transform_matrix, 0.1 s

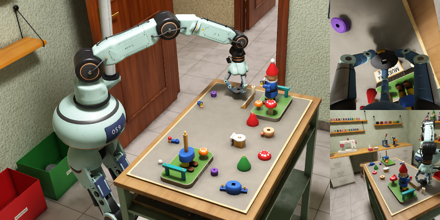R 479 468 58, 0 0 -100, 92 40 0, 53, tips 0 -33 146, 30 17 146, -31 18 146. Base. Camera 1229 -1314 1126, -47 71 -52, 86 51 -9
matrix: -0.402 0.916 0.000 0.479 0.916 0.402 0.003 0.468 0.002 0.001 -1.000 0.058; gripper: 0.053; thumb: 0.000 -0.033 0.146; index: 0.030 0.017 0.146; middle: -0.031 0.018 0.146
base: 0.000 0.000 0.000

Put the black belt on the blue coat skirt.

matrix: -0.211 0.977 -0.004 0.483 0.977 0.211 0.009 0.416 0.010 -0.002 -1.000 0.088; gripper: 0.038; thumb: 0.000 -0.025 0.144; index: 0.019 0.011 0.143; middle: -0.019 0.011 0.143
